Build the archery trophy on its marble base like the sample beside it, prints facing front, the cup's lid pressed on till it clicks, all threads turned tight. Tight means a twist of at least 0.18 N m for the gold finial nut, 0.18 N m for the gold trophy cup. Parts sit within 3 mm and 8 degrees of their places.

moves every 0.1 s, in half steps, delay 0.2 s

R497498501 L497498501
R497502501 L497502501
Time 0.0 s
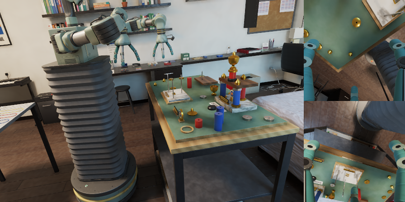C521 R456535514500600500506500600142t500418647i571541647m429541647e450492447 L515542595500600500495500400142t500582647i571459647m429459647e465483645

R497516501e500520500 L497516501e503522492
R498536499e500538500 L496536500e503540492
R496554499e500558500 L496556500e502560494
R498564499e500566500 L496564499e504568495
R497558501e500560500 L498558499e504562495
R497554501e500556500 L498552499e504556495
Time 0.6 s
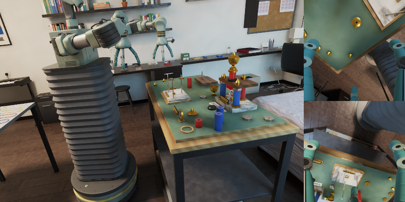C521 R456542514500600500506500600142t500418647i571541647m429541647e450500447 L515549595500600500495500400142t500582647i571459647m429459647e465491645

R496546500e500548500 L497544501e502550494
R496538500e500546500 L496538500e503546492
R497524501e500532500 L496524500e501534492
hold
hold
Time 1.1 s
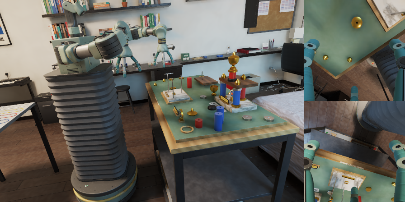C521 R456553514500600500506500600142t500418647i571541647m429541647e450510447 L515560595500600500495500400142t500582647i571459647m429459647e465502645

hold
hold
hold
hold
hold
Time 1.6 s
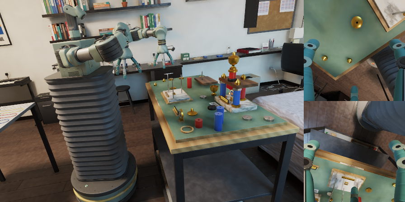C521 R456553514500600500506500600142t500418647i571541647m429541647e450510447 L515561595500600500495500400142t500582647i571459647m429459647e464502644

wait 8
L497484501t500494500i495503500m505503500
L497470501t500488500i489506500m511506500
L498470499t500488500i490506500m510506500
R496498499 Lt500491500i491505500m509505500
Lt500494500i490506500m510506500
Lt500495500i490506500m510506500
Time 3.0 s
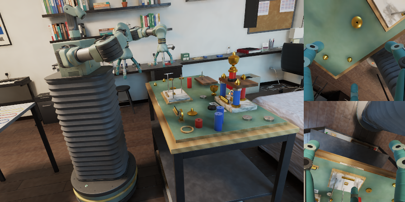C521 R456553514500600500506500600142t500418647i571541647m429541647e450510447 L515558595500600500495500400125t500570647i561465647m439465647e464500644

Lt500495500i490506500m510506500
R497498501 Lt500494500i490506500m510506500
Lt500493500i490506500m510506500
L496496500t500492500i491505500m509505500
Lt500491500i496502500m504502500
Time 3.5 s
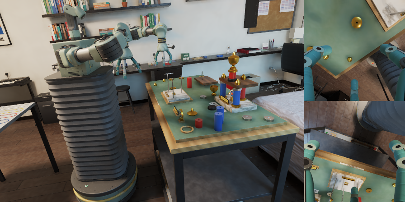C521 R456553514500600500506500600142t500418647i571541647m429541647e449510447 L515557595500600500495500400097t500562647i547473647m453473647e464500644

L493494502t500491500i497502500m503502500
Lt500491500
L496496500t500500499i494504499m506504499
Lt500488498i480511495m520511495
Lt500496499i496502499m504502499
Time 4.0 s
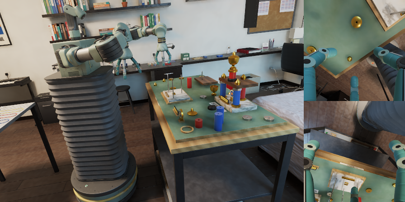C521 R456553514500600500506500600142t500418647i571541647m429541647e449510447 L515557595500600500495500400078t500549647i540477647m460477647e464499644

Lt500497501i505497501m495497501
Lt500503501 B502499497
B507496487
B515491472
B522486456
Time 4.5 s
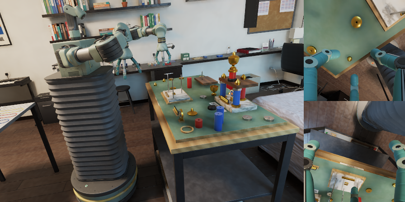C521 R456553514500600500506500600142t500418647i571541647m429541647e449510445 L515557594500600500494500400073t500545647i538478647m462478647e466499642

B529481443
B534477433
L498498495501500498500 B538475425
B540474421
B540473421
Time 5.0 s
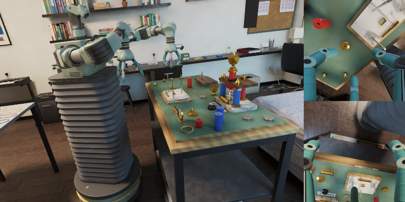C521 R460554489500600500524500597142t500418647i571541647m429541647e439511420 L533557558499600500477500403075t500546647i540477647m460477647e495500610

B538474424
B535476430
B531480438
B525484450
B518489464
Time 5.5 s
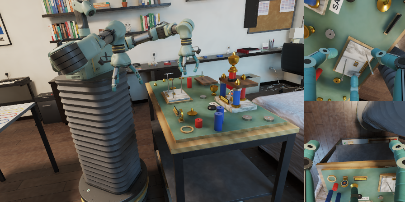C521 R456554453500600500548500588142t500418647i571541647m429541647e420510393 L545557500500600500452500412075t500546647i540477647m460477647e522499564

B510494480
hold
hold
hold
hold
